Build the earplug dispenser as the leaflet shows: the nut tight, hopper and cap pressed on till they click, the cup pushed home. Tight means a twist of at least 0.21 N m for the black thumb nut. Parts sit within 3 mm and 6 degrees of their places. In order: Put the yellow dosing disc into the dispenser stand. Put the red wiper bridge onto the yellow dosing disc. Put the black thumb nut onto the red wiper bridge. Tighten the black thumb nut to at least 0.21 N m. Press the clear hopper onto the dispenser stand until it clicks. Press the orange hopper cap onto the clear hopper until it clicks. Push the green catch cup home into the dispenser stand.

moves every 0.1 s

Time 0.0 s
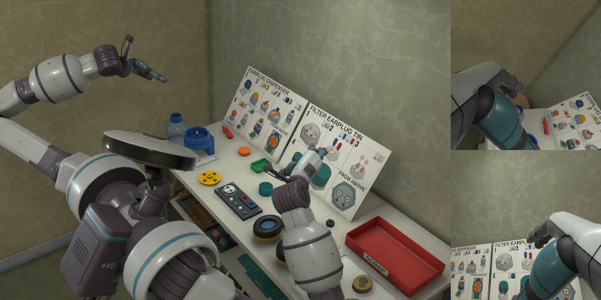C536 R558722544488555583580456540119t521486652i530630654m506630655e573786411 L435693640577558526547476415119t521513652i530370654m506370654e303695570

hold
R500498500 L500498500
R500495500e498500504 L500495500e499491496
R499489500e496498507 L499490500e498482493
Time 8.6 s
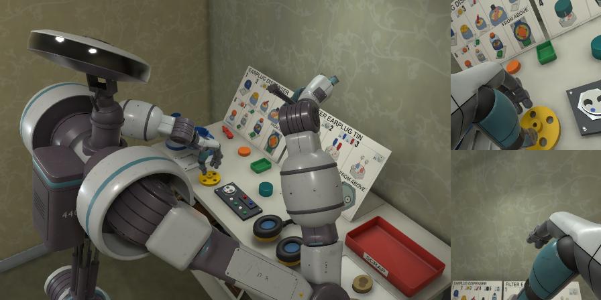C536 R558659544488555583580456541119t521486652i530630654m506630655e555732416 L484785618499600499434499425037t522471653i533414654m509413654e353706613

L498527500e503509498
L498522500e503507498
L500515500e503505499
L501507500
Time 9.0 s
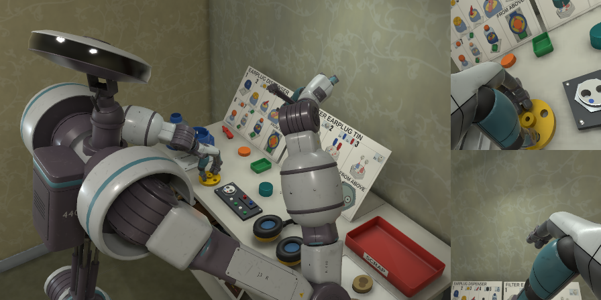C536 R558659544488555583580456541119t521486652i530630654m506630655e555732416 L483792618500600499434499425036t522471653i533415654m509415654e354709613

hold
Li501498501
Li501498501m501498501
Li501497501
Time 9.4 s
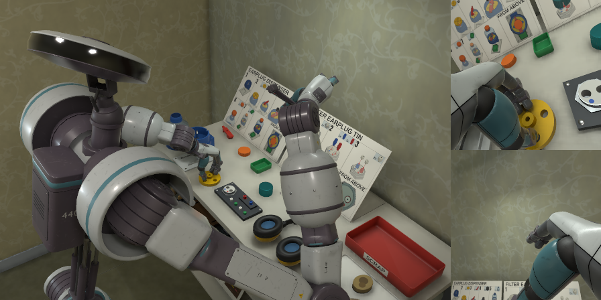C536 R558659544488555583580456541119t521486652i530630654m506630655e555732416 L483792618500600499434499425036t522471653i533415654m509414654e354709612

L499504498t500496500i500501501m500502501
L499502496t500495500i500504500m500504500
L500502496t500495500i500505500m500505500
Lt500495500i500506500m500505500
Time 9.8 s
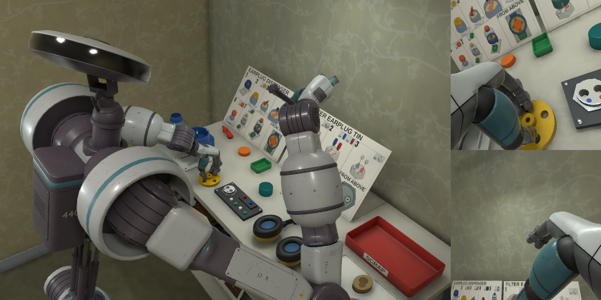C536 R558659544488555583580456541119t521486652i530630654m506630655e555732416 L483792617500600499434499425028t522466653i533418655m509418654e353709612

Lt500501500i500505500m500505500
L499502499t500501500i500506500m500505500
Li500506500m500505500
Li500506500m500505500
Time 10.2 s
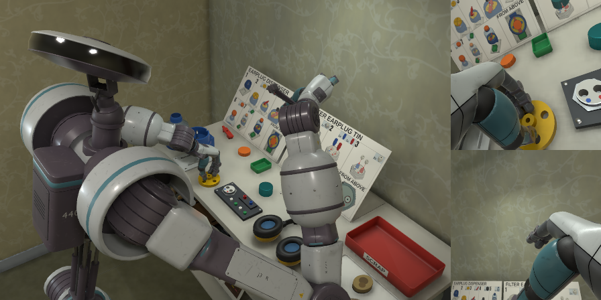C536 R558659544488555583580456541119t521486652i530630654m506630655e555732416 L483792617500600499434499425023t521467654i534424655m509424654e353709612

Lm500505500
Li500500499m500505500
Lm500505500
Lm500505500
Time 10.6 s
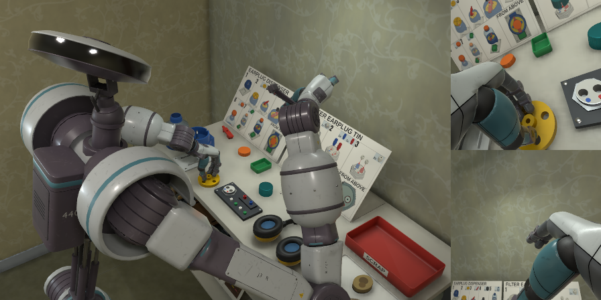C536 R558659544488555583580456541119t521486652i530630654m506630655e555732416 L483792617500600499434499425020t521468654i534425654m509430654e353709612

Lt500497500m499500500
Lt500491499i500502500m500501499
Lt501486497i499505499m500503498
Lt501483496i499507498m500506497
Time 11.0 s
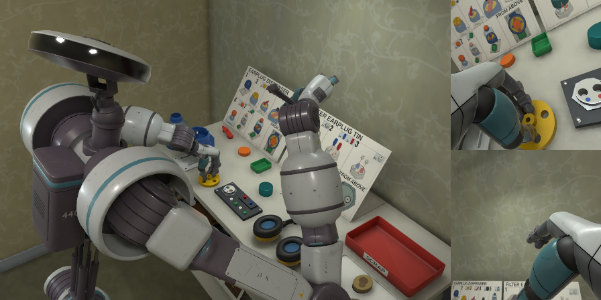C536 R558659544488555583580456541119t521486652i530630654m506630655e555732416 L483792617499600499434499425016t522465653i533427654m509430654e353709612

Lt501486496m499507497
L500499500t501485496i499506498m499508497
L500490500501500500500
L500477501502500499500t500488497i499505499m500506498
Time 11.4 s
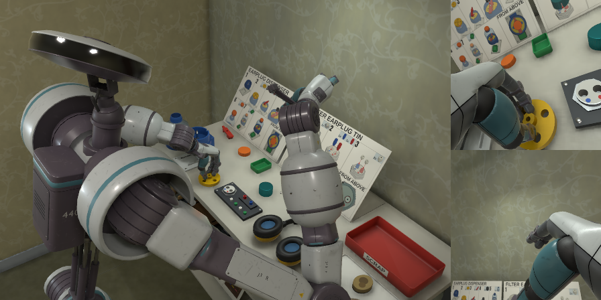C536 R558659544488555583580456541119t521486652i530630654m506630655e555732416 L483790617500600499434499425014t522463653i534426654m509432654e353708613

L498460502506502496500t500491498m500504499
L496450503510505493500
L494447505513506491500
L493448509514506490500t500489497m500505497
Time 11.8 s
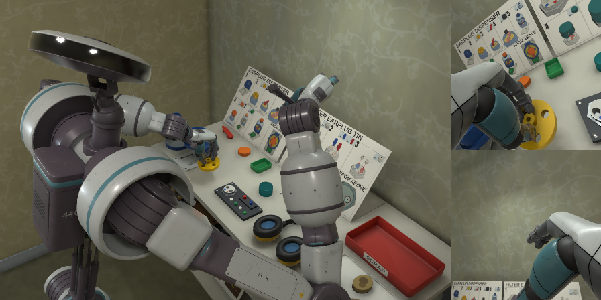C536 R558659544488555583580456541119t521486652i530630654m506630655e555732416 L482770620510599513430517430014t522464653i534426654m509432654e347699613

L492451514513506492500t500488497i499506498m500506497
L491453520510506495500t500486497i499507498
L490458529504505500500
L488464537497505505500t500488497i499506498
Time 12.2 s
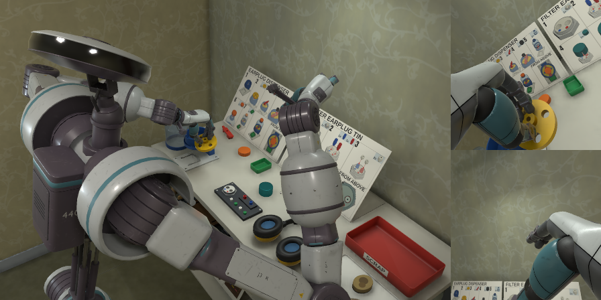C536 R558659544488555583580456541119t521486652i530630654m506630655e555732416 L478752629516596523426527438014t522463653i534427655m509432654e338684613

L486475545491505510500t500489497i499505498m499505498
L485485549487505511500t500488497i499506498
L485500549485505510500t500486496i498507498m499506497
L486510547487505508500
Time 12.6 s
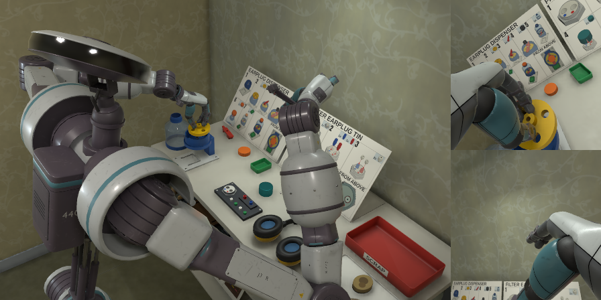C536 R558659544488555583580456541119t521486652i530630654m506630655e555732416 L472748647503600505419505441013t521463653i534426655m508432654e336676613

L490517534491504506500t501485496i498509497m500507497
L494518519495503503500
L497512506
L498505502
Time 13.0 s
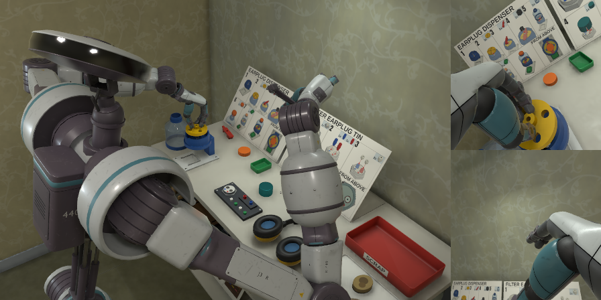C536 R558659544488555583580456541119t521486652i530630654m506630655e555732416 L470754654499600498417498444013t521463653i534427654m509433654e338679614

Lt501487497i499508498
L500500500t500490498i499507498m500505498
hold
L501502502498500500500
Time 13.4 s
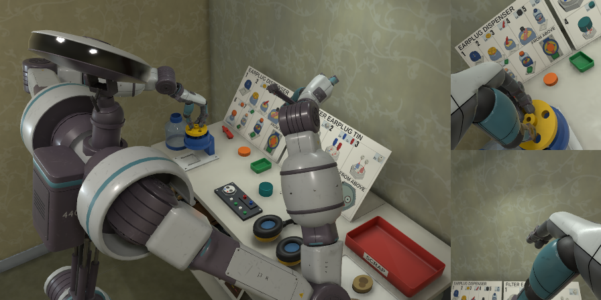C536 R558659544488555583580456541119t521486652i530630654m506630655e555732416 L470754655499600499417498444014t521464654i534427655m509433654e338679614

L501506506495500500500i499506498e504501502
L501506508495500499500
L501503505497500499500
hold
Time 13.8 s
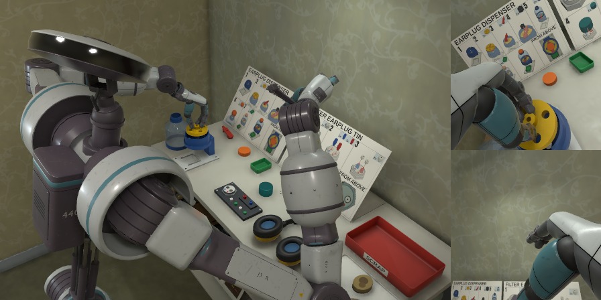C536 R558659544488555583580456541119t521486652i530630654m506630655e555732416 L470756657500600493417496444014t521464654i534427655m509433654e340679615

L500501499
hold
hold
L500502500499499500500
L500504501
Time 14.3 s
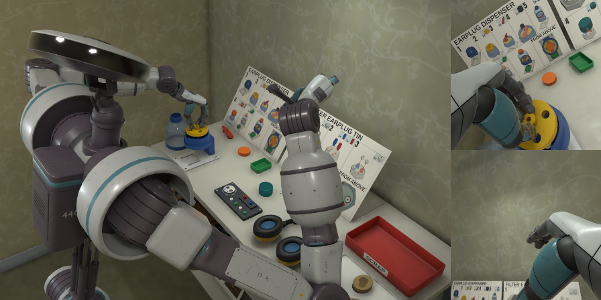C536 R558659544488555583580456541119t521486652i530630654m506630655e555732416 L470756656500600493417496444014t521464654i534427655m509433654e340679615

L500506501
L500506501
L500505501
L500503502
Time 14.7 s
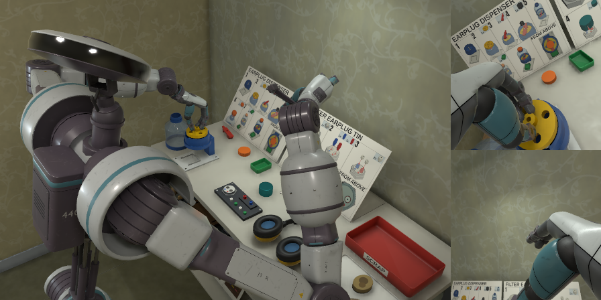C536 R558659544488555583580456541119t521486652i530630654m506630655e555732416 L470758657500600492418495444014t521464654i534427655m509433654e340680615

L500503501501499500500
L500504500502499500500
L500505498503500500500t501489497i498506498m499504498
L500505498503500499500
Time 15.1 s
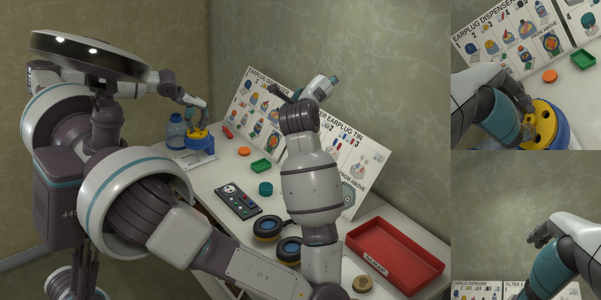C536 R558659544488555583580456541119t521486652i530630654m506630655e555732416 L470760657500600494418497443014t521464654i534427654m509433654e340681615

L499506498503500499500
L499506499503500499500
L500506499
L500506499
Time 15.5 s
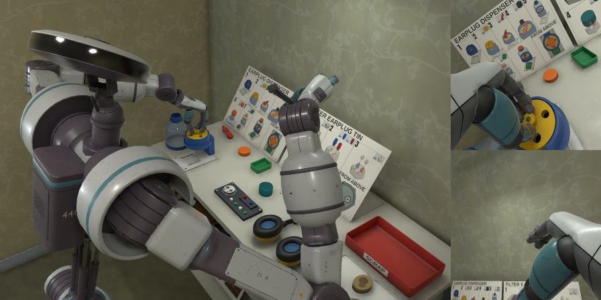C536 R558659544488555583580456541119t521486652i530630654m506630655e555732416 L470762657501600498418500443013t521464653i534427655m509433654e339681614

L501506499
L500506500
L500506500
L500506500
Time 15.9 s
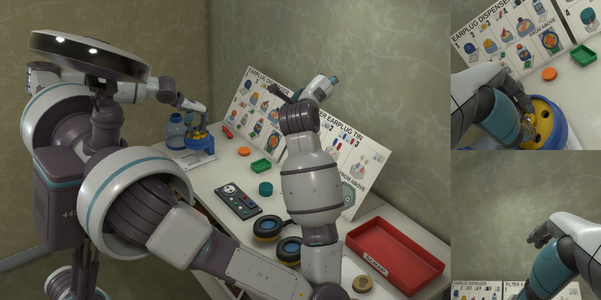C536 R558659544488555583580456541119t521486652i530630654m506630655e555732416 L470765656501600498418500443013t521464653i534427655m509433654e340682614

L500506500
L500506500
hold
hold
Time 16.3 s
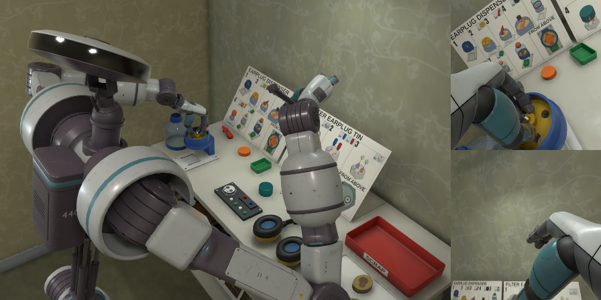C536 R558659544488555583580456541119t521486652i530630654m506630655e555732416 L470767656501600498418500443013t521464653i534427655m509433654e340683614

hold
Lt501493499i499504499m500502500
Lt500499500i500501500m500501500
Lt500501500i500499500m500499500
hold
Lt500501500i500499500m500499500
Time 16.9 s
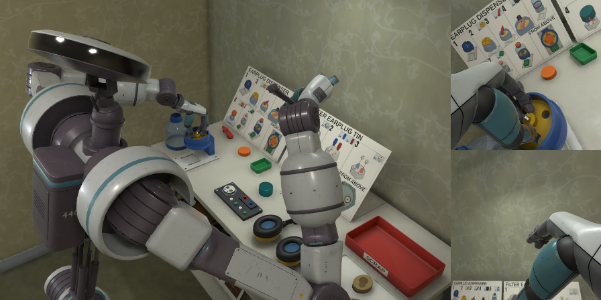C536 R558659544488555583580456541119t521486652i530630654m506630655e555732416 L470767656501600498418500443017t521466654i534426655m509432654e340683614

Li500499500m500498500
Lt500504500i500496500m500495500
Li500494500m500490500
Lt500502500i500496500m500486500
Lt500498500m500485501
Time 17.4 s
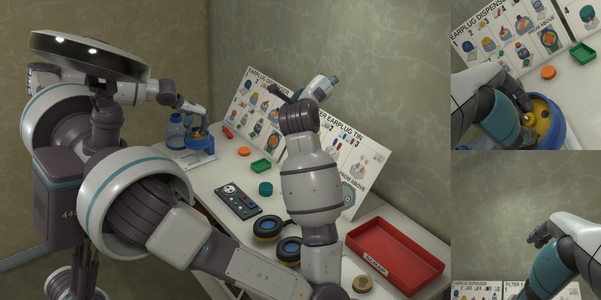C536 R558659544488555583580456541119t521486652i530630654m506630655e555732416 L470767656501600498418500443025t521469654i534420655m508428652e340683614

Lt500497500m501484502
Lt500496500m501485503
Lm501485504
Lm501485504
Lm500484505
L503501503i500499500m500483505
